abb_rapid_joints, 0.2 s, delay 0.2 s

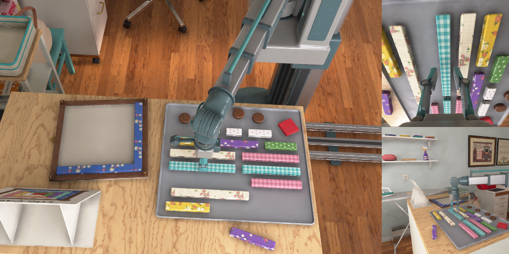R joints -67 89 109 128 0 -89 68, 322 642 52, 0 0 -100, -1 -100 0, 37. Torso joints 660. Camera 373 1256 1220, -1 -54 -84, -100 -3 3
MoveAbsJ [-67.1,89.2,109.1,128.1,-0.2,-89.1,67.5], vmax, fine, tool0;
g_MoveTo 36.7;
Set_torso [659.8];

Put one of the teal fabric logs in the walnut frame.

MoveAbsJ [-67.1,87.9,109.5,128.3,-0.1,-87.8,67.5], vmax, fine, tool0;
